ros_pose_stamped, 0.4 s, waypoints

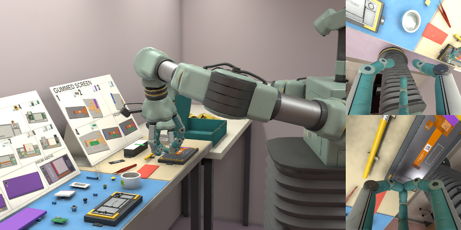R 538 -184 32, -8 2 -100, -96 27 8, 3, tips 0 -8 131, 9 5 132, -9 5 132. L 535 87 138, -7 -25 -97, 64 -76 14, 46, tips 0 31 147, 27 -15 147, -27 -15 146. Camera 416 1206 458, 8 -98 -20, -100 -8 -1
right_pose: {position: {x: 0.5379, y: -0.1836, z: 0.0323}, orientation: {x: 0.603, y: -0.796, z: -0.033, w: 0.024}}
right_gripper: {position: 0.0032}
right_thumb: {thumb_x: 0.0000, thumb_y: -0.0081, thumb_z: 0.1309}
right_index: {index_x: 0.0093, index_y: 0.0047, index_z: 0.1320}
right_middle: {middle_x: -0.0091, middle_y: 0.0048, middle_z: 0.1319}
left_pose: {position: {x: 0.5355, y: 0.0867, z: 0.1381}, orientation: {x: 0.934, y: 0.333, z: -0.077, w: 0.104}}
left_gripper: {position: 0.0457}
left_thumb: {thumb_x: 0.0000, thumb_y: 0.0308, thumb_z: 0.1469}
left_index: {index_x: 0.0267, index_y: -0.0155, index_z: 0.1467}
left_middle: {middle_x: -0.0268, middle_y: -0.0151, middle_z: 0.1463}

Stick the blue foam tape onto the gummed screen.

right_pose: {position: {x: 0.5214, y: -0.1785, z: 0.0189}, orientation: {x: 0.602, y: -0.794, z: -0.072, w: 0.053}}
right_gripper: {position: 0.0017}
right_thumb: {thumb_x: 0.0000, thumb_y: -0.0081, thumb_z: 0.1311}
right_index: {index_x: 0.0080, index_y: 0.0045, index_z: 0.1312}
right_middle: {middle_x: -0.0074, middle_y: 0.0047, middle_z: 0.1306}
left_pose: {position: {x: 0.5357, y: 0.0866, z: 0.1383}, orientation: {x: 0.936, y: 0.328, z: -0.078, w: 0.106}}
left_gripper: {position: 0.0462}
left_thumb: {thumb_x: 0.0000, thumb_y: 0.0305, thumb_z: 0.1464}
left_index: {index_x: 0.0270, index_y: -0.0155, index_z: 0.1464}
left_middle: {middle_x: -0.0268, middle_y: -0.0150, middle_z: 0.1464}
